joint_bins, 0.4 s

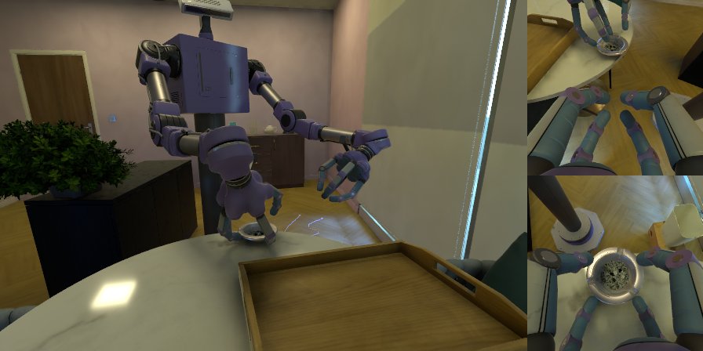R joints 38 10 52 95 -145 70, 609 -243 804, -30 49 -82, 91 -11 -40, 100, tips 0 -60 179, 59 0 179, 0 59 179, -59 0 179. L joints 44 -1 40 94 -121 73, 656 34 838, -21 -79 -57, -79 -21 58, 30, tips 0 25 179, 25 0 179, 0 -25 179, -25 0 179. Camera 1083 -641 1081, -72 66 -23, 68 73 -3

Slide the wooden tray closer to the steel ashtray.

129 126 127 127 125 127 131 128 128 128 128 128 128 128 128 128 128 128 128 128 128 128 128 128 128 40 128 128 128 128 128 128 128 128 128 128 128 128
